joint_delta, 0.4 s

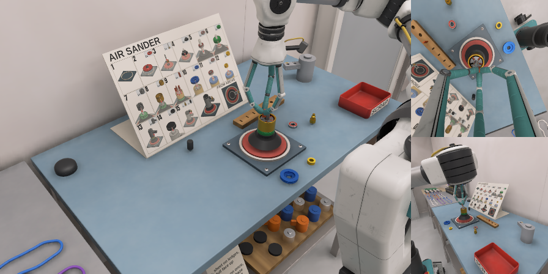R joints 109 50 -88 111 -77 99 125, 445 -155 140, -1 0 -100, -46 89 0, 1, tips 0 -8 199, 6 3 199, -5 2 199. Torso joints 282. Base. Camera -90 494 705, 60 -51 -62, -65 -76 -1

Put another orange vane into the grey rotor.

R493473484459501524487499t500503499i496498498m505498498 B500500500
